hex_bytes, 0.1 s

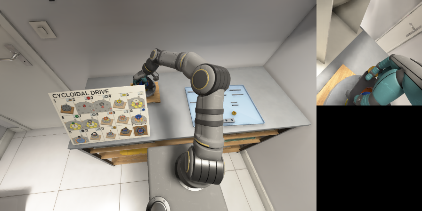R -106 558 508, 0 100 0, -100 0 1, 23, tips 12 13 104, 13 60 105, 6 37 62. Base. Head -6 57. Camera 690, 0 83 55, 100 0 0

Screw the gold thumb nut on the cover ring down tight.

8108327FB800800800AEF8008008007FE813802800800800800800800800800
